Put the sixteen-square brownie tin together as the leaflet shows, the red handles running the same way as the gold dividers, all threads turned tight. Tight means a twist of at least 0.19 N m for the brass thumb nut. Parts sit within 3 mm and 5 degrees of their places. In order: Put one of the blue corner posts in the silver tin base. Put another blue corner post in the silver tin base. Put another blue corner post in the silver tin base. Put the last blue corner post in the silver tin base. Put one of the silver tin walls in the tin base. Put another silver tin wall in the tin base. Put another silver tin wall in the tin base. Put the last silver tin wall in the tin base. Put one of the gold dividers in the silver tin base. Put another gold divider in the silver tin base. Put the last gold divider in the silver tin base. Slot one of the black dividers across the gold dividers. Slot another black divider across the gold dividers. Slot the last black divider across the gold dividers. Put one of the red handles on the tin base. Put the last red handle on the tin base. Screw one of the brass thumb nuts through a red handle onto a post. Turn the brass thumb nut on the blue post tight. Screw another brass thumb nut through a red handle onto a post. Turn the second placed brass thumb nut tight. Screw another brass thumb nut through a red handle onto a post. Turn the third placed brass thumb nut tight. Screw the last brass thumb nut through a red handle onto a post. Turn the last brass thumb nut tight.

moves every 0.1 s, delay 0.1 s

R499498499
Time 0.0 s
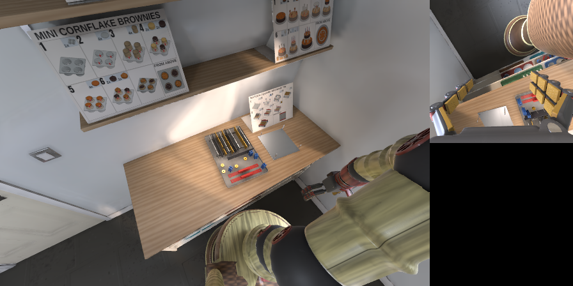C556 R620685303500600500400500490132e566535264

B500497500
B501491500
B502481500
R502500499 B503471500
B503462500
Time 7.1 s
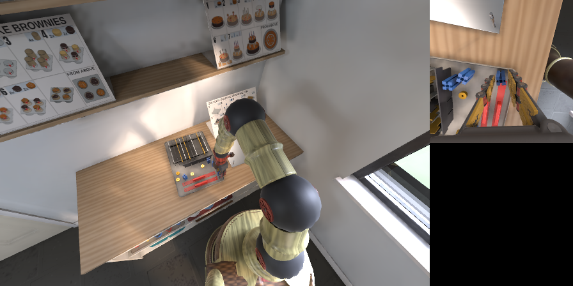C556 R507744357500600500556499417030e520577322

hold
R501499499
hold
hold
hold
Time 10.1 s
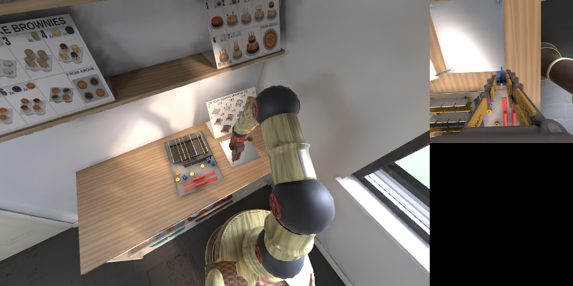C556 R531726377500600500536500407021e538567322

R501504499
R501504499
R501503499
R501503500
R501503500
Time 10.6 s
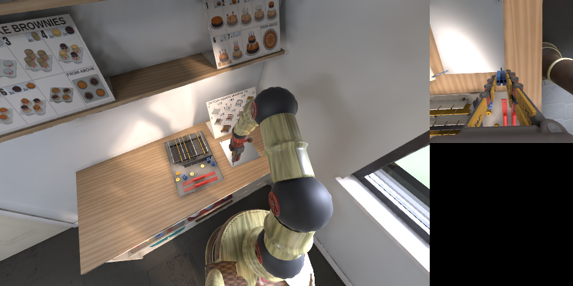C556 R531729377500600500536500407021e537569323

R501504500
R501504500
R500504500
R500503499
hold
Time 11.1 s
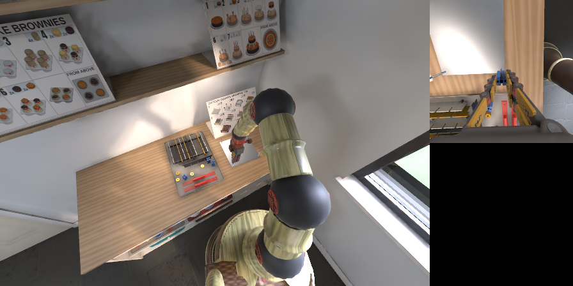C556 R531732377500600499536500407021e537571325

R501499500
hold
hold
R501505500
R501513500
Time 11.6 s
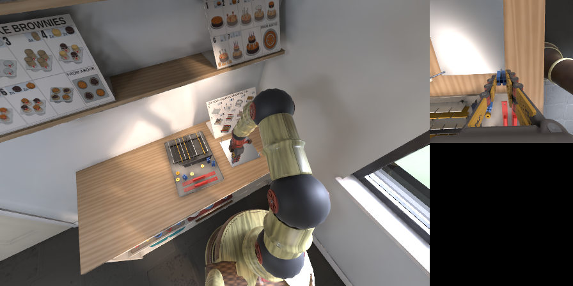C556 R531733377500600500536500407021e537572325

R501518499
R501519499
R501517499
R501514499
R501509499
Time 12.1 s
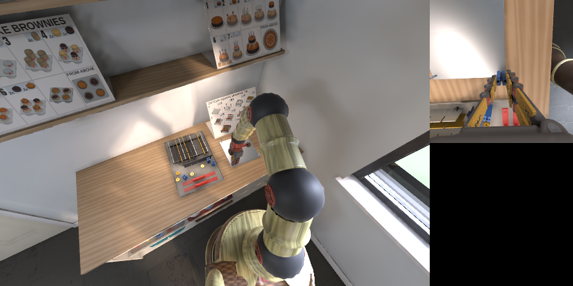C556 R531743377500600500536500407021e537579330

R501506499
R500503499
hold
hold
R501498499
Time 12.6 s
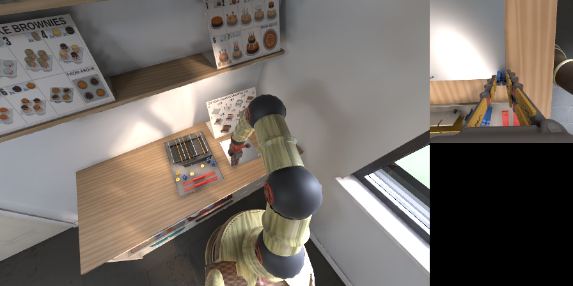C556 R531744377500600500537500407021e536581331

hold
hold
hold
R501499499500500500512
hold
hold
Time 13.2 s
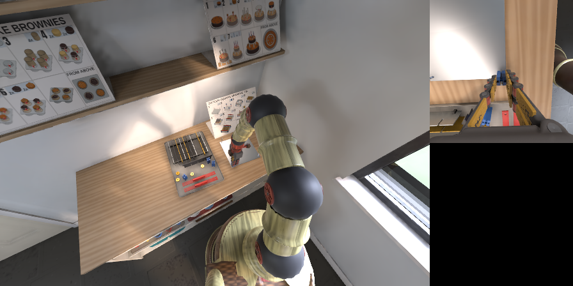C556 R531744377500600500536500407021e537580330

hold
hold
hold
hold
hold
R501488499
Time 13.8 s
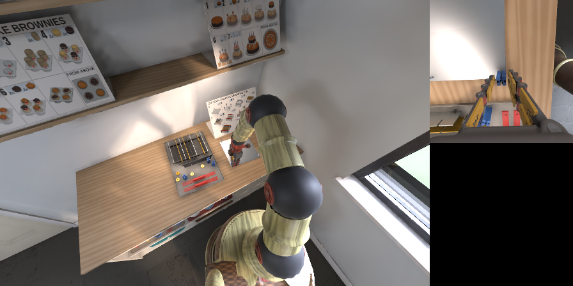C556 R531744377500600500536500407033e537580330

R501478499
R501466499501501500500
R497462497500502500500
R480462499500506500500
R460469499499510500500
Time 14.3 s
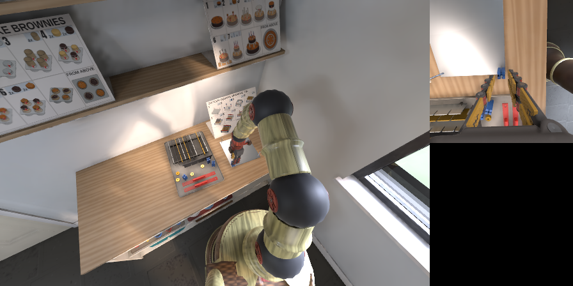C556 R530731377500600501534501406033e535569323

R441482499499513500500
R433495500500515500500
R439510499500513500500
R453518499500510501500
R475520498500507502500
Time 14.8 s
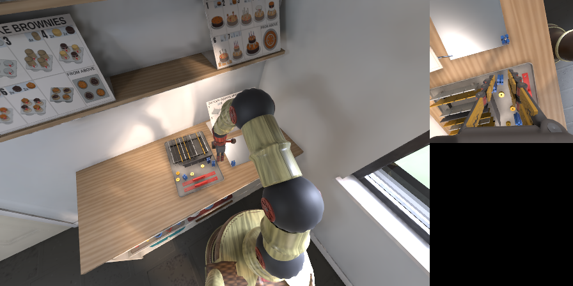C556 R501727377501600501512500401033e519571322

R492517499500504502500
R501509499
hold
hold
hold
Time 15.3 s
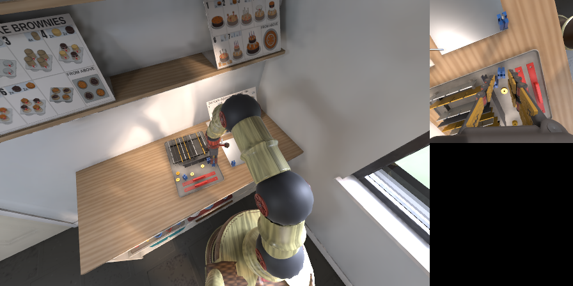C556 R497733377500600500507500400033e517575323

hold
hold
R501511499
R501524499
R501528498
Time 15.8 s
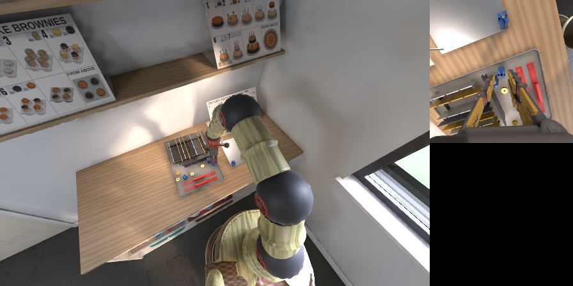C556 R497737377500600500507500400033e516578326

R500521500500500500478
R501510499
R501502498
hold
hold
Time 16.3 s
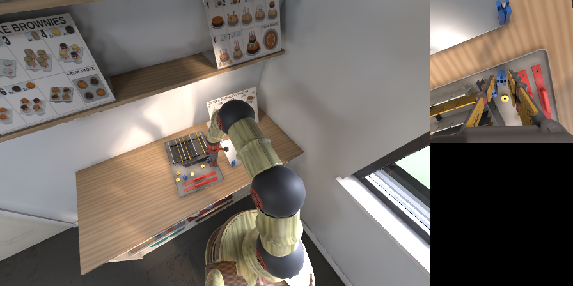C556 R497745376500600500507500400026e515583328

hold
hold
hold
hold
hold
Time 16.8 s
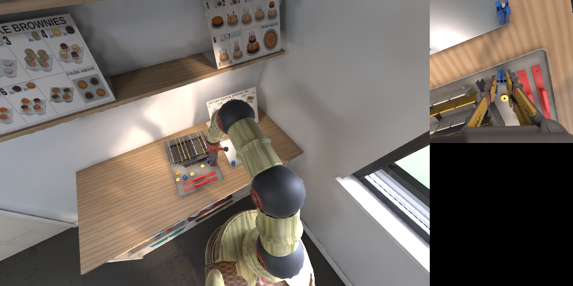C556 R496745377500600500507500400021e515583328

R501488499
R501477499
R501467499
R502463498
R502460499500499500500
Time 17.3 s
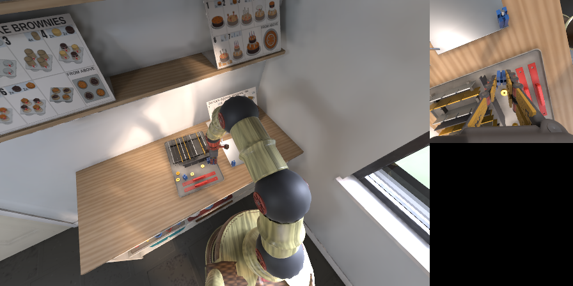C556 R497733377500600501507501400021e517574323

R503460503
R508465520500496500500
R514472540499493500500
R520483557499490500500
R523492565500489500500
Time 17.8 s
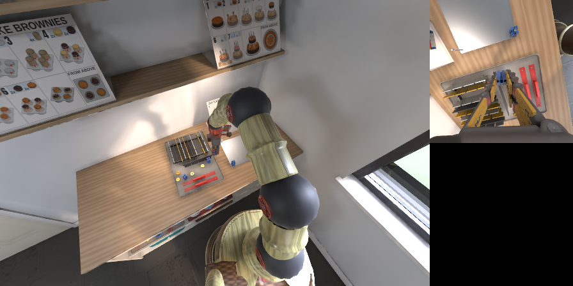C556 R501718392499600500517500401021e523569325

R524499566501488500500
R523502563502489499500
R520508554502491499500
R516513543502493500500
R510515525501495500500
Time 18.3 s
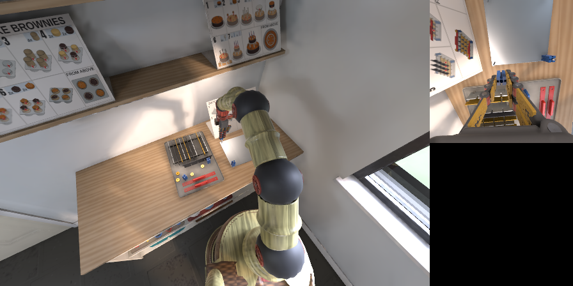C556 R512721421500600499534499406021e528586339

R504513510
R501507501502499500500
hold
hold
hold
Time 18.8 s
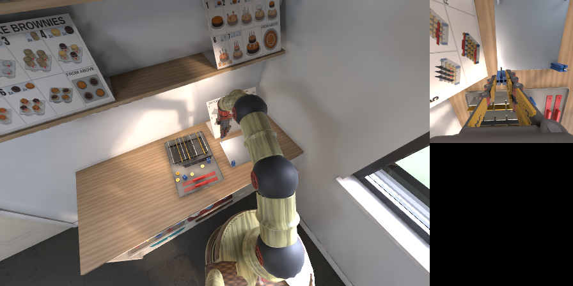C556 R513725424500600501536501407021e528590342

hold
hold
R501499499
R501501499
R501503500
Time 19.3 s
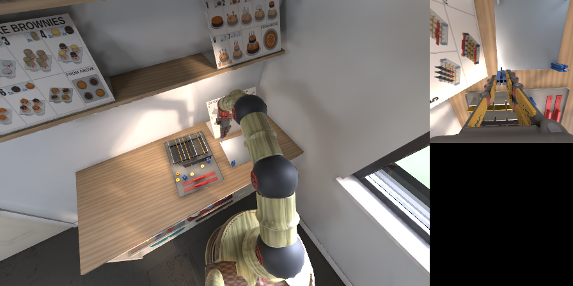C556 R513726424500600500536500407021e528590342

R501504500
R501503500
R501503499
R501503498
R501504498
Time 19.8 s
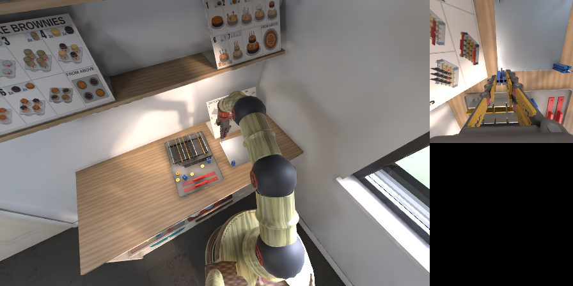C556 R513729425500600500536500407021e528592343

R501504499
R501504499
R501504499
R501504499
R501502499
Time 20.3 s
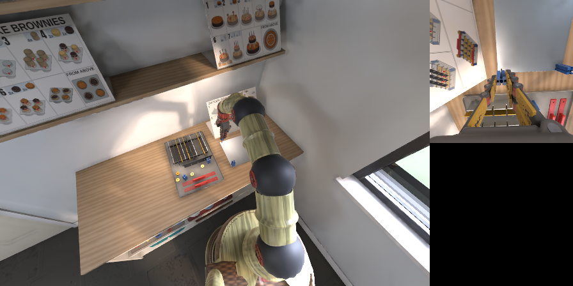C556 R513732424500600500536500407021e528595344

R501500499
hold
hold
R501505499
R501512499
R501518499
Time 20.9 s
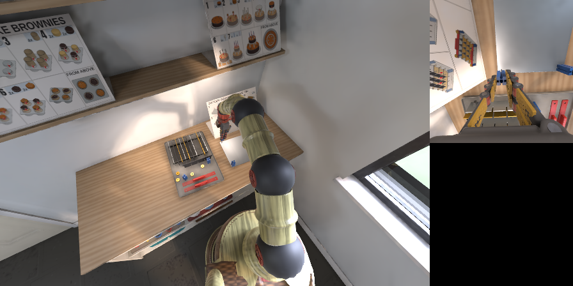C556 R513735425500600500536500407021e528597345

R501518499
R501516498
R501514498
R501510499
R501506499
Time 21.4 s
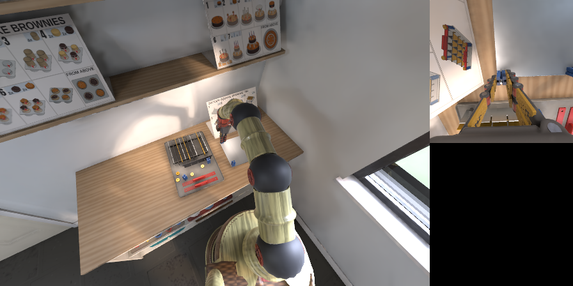C556 R513744424500600500536500407021e527603346

R501502499
hold
hold
R501498499
hold
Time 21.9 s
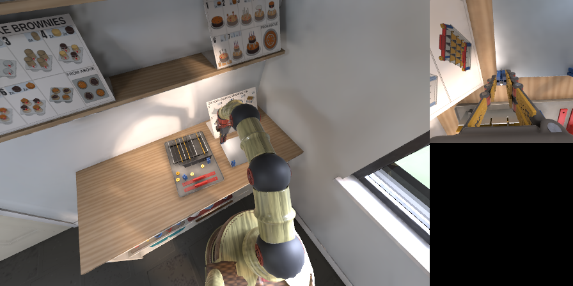C556 R513745425500600500536500407021e527604347

hold
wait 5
R501498499500500500512
hold
hold
hold
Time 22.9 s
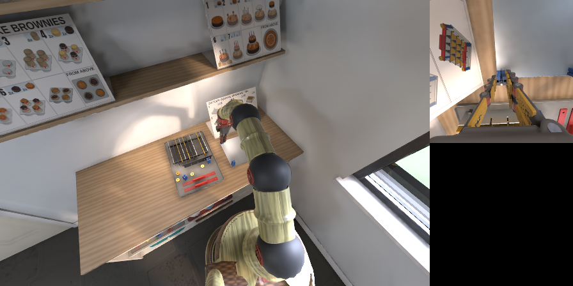C556 R513744424500600500536500407021e527604347

hold
hold
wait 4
R501498498
hold
hold
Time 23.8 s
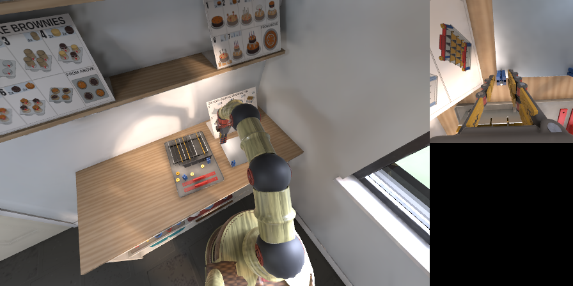C556 R513744424500600500536500407033e527603346

R501496498
R501489498
R501479499
R501469499
R500463496
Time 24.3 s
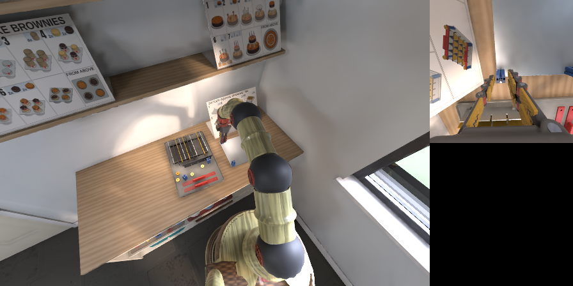C556 R513739424500600501536501407033e528598344

R491464486
R479469474
R466479459
R458488450
R454496444
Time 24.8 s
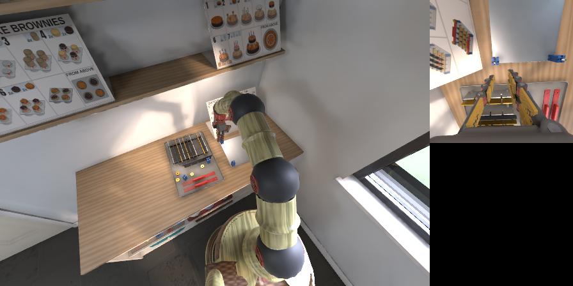C556 R502725412500600501536501407033e521582334

R453498445
R454499445499499500500
R454499445
R454499444
R454499444
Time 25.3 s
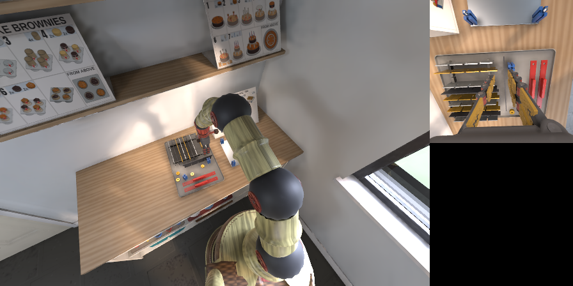C556 R478724384501600501537501407033e507573321

R454499444499499501500
R454500446
R459504452
R467508459
R479511473
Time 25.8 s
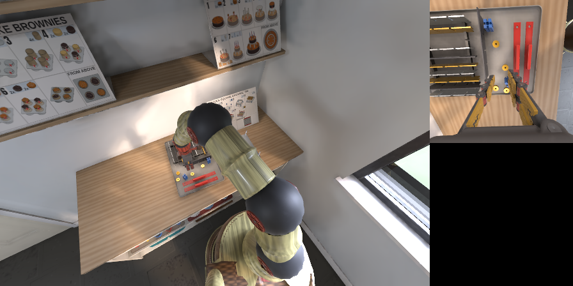C556 R455726358501600501538501407033e494571309

R489510486
R497506496
R500501499
hold
hold
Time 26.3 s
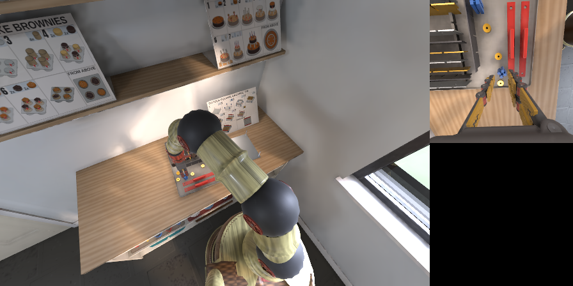C556 R450730352500600500538500407033e491573308

R500506498500485500500
R500514498500469500500
R500520498500462500500
R500519499500464501500
R501518498500477501500
